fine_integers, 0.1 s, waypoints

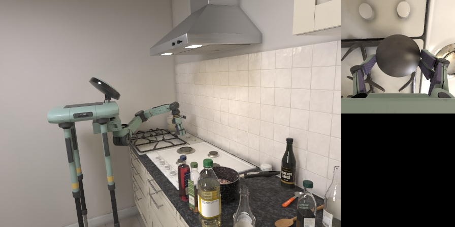R 729 31 1004, 15 1 -99, 3 -100 0, 102. Base. Camera 98 -1693 1524, 30 94 -18, 95 -32 -6
72905,3115,100352,-31290,-542,-2396,10219,0,0,0

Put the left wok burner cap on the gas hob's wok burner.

69456,-3383,100479,-31383,-64,-2347,9554,40,-54,-6
